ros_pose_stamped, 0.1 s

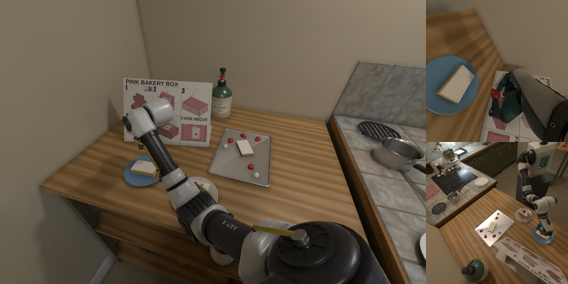R 643 -290 986, 22 -35 -91, 87 50 1, 10, tips 17 27 106, 18 61 108, 6 44 69, -10 41 62, -21 40 56. Base. Head -45 37. Camera 76 -64 1446, 54 -56 -63, -70 -71 3
pose: {position: {x: 0.6432, y: -0.2895, z: 0.9860}, orientation: {x: 0.490, y: 0.846, z: -0.100, w: 0.186}}
gripper: {position: 0.0098}
thumb: {thumb_x: 0.0170, thumb_y: 0.0275, thumb_z: 0.1060}
index: {index_x: 0.0180, index_y: 0.0610, index_z: 0.1077}
middle: {middle_x: 0.0064, middle_y: 0.0435, middle_z: 0.0692}
ring: {ring_x: -0.0099, ring_y: 0.0405, ring_z: 0.0620}
little: {little_x: -0.0213, little_y: 0.0396, little_z: 0.0558}
base: {forward: 0.0000, left: 0.0000, turn_left: 0.000}
head: {pan: -0.778, tilt: 0.654}

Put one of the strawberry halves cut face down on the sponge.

pose: {position: {x: 0.6417, y: -0.2514, z: 0.9686}, orientation: {x: 0.427, y: 0.878, z: -0.082, w: 0.200}}
gripper: {position: 0.0080}
thumb: {thumb_x: 0.0173, thumb_y: 0.0279, thumb_z: 0.1061}
index: {index_x: 0.0185, index_y: 0.0593, index_z: 0.1073}
middle: {middle_x: 0.0063, middle_y: 0.0435, middle_z: 0.0698}
ring: {ring_x: -0.0100, ring_y: 0.0406, ring_z: 0.0622}
little: {little_x: -0.0211, little_y: 0.0398, little_z: 0.0561}
head: {pan: -0.776, tilt: 0.654}
